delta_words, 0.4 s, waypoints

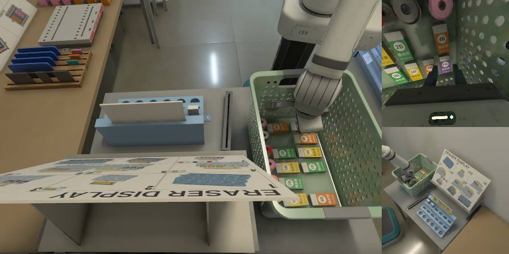R 285 575 336, 25 95 21, 1 -21 98, 36. Camera 1427, -6 86 50, 100 7 0

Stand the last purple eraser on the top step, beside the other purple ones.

R left 1 down 29 away 7 tipaway 0
